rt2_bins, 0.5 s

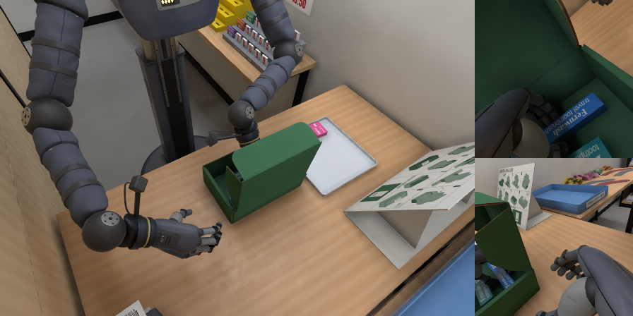R 579 -199 111, -35 63 -69, 88 48 0, 64, tips 15 7 124, 21 87 126, 4 86 125, -13 87 121, -28 89 109. L 528 -1 21, 8 0 -100, -100 2 -8, 35, tips 15 -22 125, 21 -72 125, 4 -71 125, -13 -72 122, -27 -73 109. Base. Camera 856 -309 734, -50 36 -79, 54 84 4

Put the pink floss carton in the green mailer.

0 128 128 128 128 128 128 84 128 128 128 128 128 128 128 128 128 128 128 128 128 128 128 125 129 151 128 128 128 164 128 127 128 128 128 128 128 128 128 128 128 128 128 128 128 128 128 128
